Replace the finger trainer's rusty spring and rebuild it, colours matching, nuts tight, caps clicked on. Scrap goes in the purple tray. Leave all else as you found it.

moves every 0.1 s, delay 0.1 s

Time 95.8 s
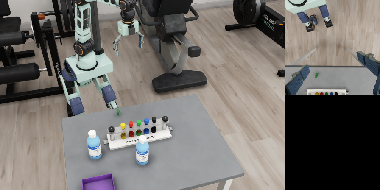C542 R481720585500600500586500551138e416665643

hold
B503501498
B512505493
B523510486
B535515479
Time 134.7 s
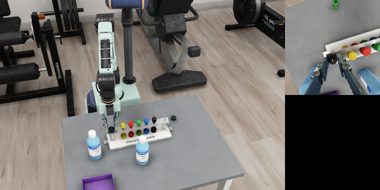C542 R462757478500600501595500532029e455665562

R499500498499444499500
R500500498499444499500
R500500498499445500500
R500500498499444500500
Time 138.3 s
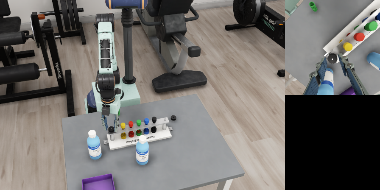C542 R462757477500600500595500469039e455665562

R500500500500552500500
R500500500500552500500
R500500500500551500500
R500500500500549500500
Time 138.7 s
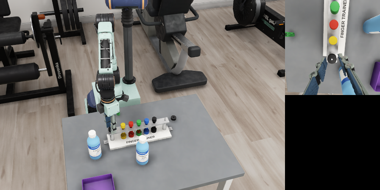C542 R462757477500600500547500412039e455665563

R500500500500541500500
R500500500500530500478
R500500500500518500500
hold
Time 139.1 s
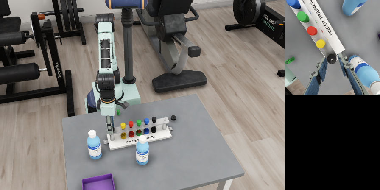C542 R462757477500600500494500400032e455665563

R500500498500490500500
R500500498500475500500
R500500498499461500500
R500499498499452499500
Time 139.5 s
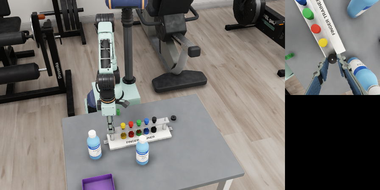C542 R462757478500600500515500401028e455665562

R500499499500448499500
R500499499499447500500
R500499499499447500500
R500499499499447500500
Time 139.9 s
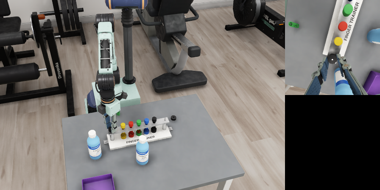C542 R462757477500600500579500439028e455665562

R499499499499448500500
R499499500499449500500
R499499500499449500500
R499499500500448500500
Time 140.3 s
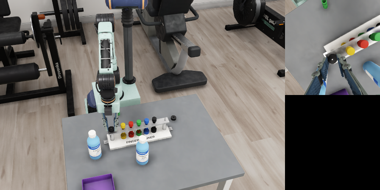C542 R462757477500600500599500511028e455665562

R498499500500449500500
R498499499500449500500
R498499499500448500500
R498499499500449500500
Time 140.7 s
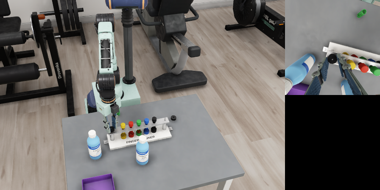C542 R462757478500600500564500577028e455665562

R497499499500448500500
R497499499500448500500
R497499499500448500500
R497499498499448500500
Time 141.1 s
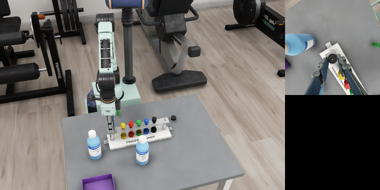C542 R462757478500600500492500600028e455665563

R497499498499448500500
R497499498499449501500
R497499498499449501500
R497499498499450501500
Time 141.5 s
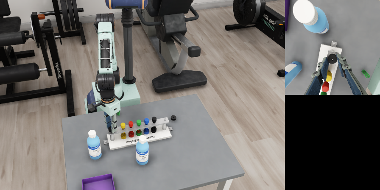C542 R462757478501600501425500566028e455665562

R498500497499457500500
R498500497499467500500
R498500497498481500500
hold
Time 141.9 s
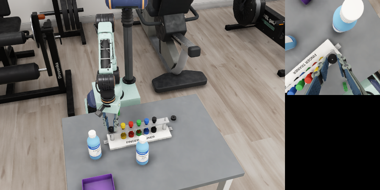C542 R462757478500600501401500514028e455665562

hold
R498500497499500500500
hold
R500500499500500500500
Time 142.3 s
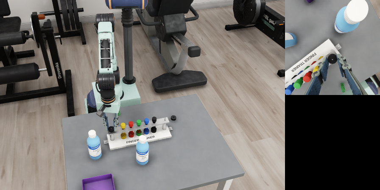C542 R462757478500600501401500511028e455665562

hold
hold
hold
R500500500500500500500
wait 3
R500500500500503500510
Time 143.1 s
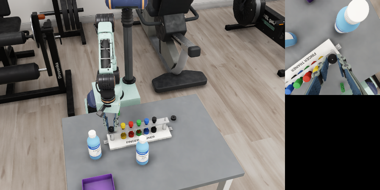C542 R462757478500600501401500510028e455665562

R499500498499514500500
R498500497499527500500
R499500499499539500500
R500500500500547500500
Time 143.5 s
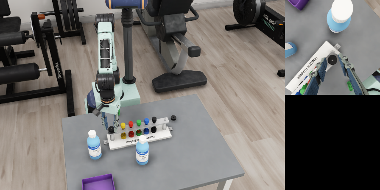C542 R462757477500600500407500538039e455665562

R500500500500551500500
R500500500500552500500
R500500500500552500500
R500500500500552499500
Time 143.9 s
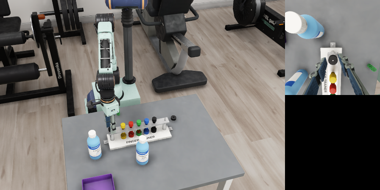C542 R462757477500600499458500591039e455665563

R500500500500551499500
R500500500501551500500
R500500500501552500500
R500500500500552500500
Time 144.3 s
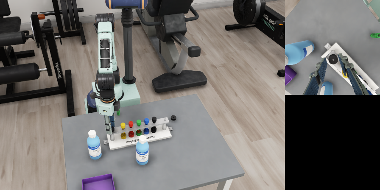C542 R462757477500600500533500594039e455665563

R500499501500551500500
R500500500500552500500
R500501499500552500500
R500500500500551499500
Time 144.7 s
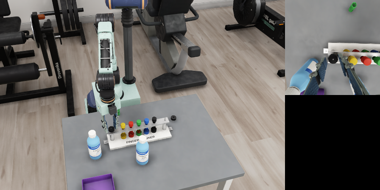C542 R462757477500600500590500544039e455665563

R501500500500552499500
R500500500500552500500
R500500500501552500500
R500500500500552500500
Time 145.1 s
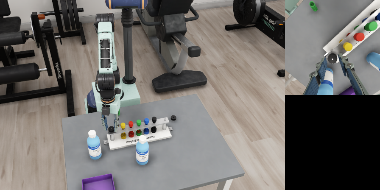C542 R462757477500600500595500469039e455665563

R500500500500551500500
R500500501500551500500
R500500500500551499500
R500500500500550499500
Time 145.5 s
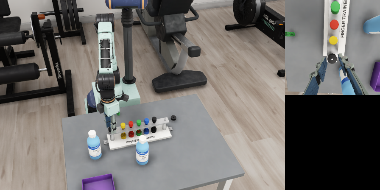C542 R462757477500600500547500412039e455665563

R500500500500541500500
R500500500500530500479
R500500500500518500500
hold
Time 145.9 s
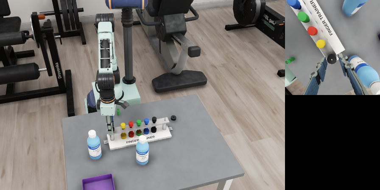C542 R462757477500600500494500400036e455665563

R500500500500490500500
R500499498500475500500
R500499498499461500500
R500499499499452500500
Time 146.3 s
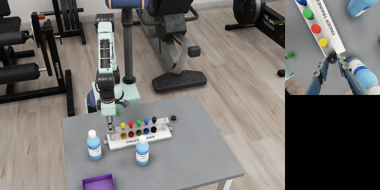C542 R462757478500600500514500401028e455665563

R500499499500448500500
R500499499499448500500
R500499499499448500500
R500499499499448500500
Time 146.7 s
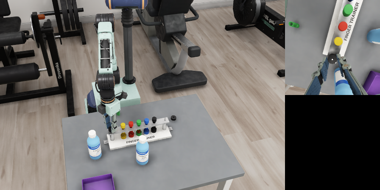C542 R462757477500600500579500439028e455665562

R500499500499449500500
R499499500499448500500
R499499500499447500500
R499499500500449500500
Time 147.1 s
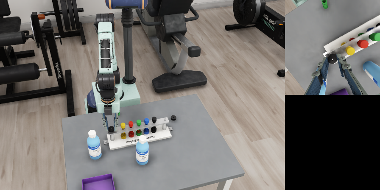C542 R462757477500600500599500512028e455665563

R499499500500449500500
R498499500500448500500
R498499500500448500500
R498499499500449500500
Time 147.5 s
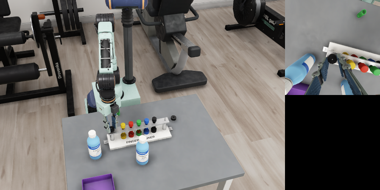C542 R462757478500600500563500577028e455665563

R498499499500448500500
R497499499499448500500
R497499499499448500500
R497499498500449501500
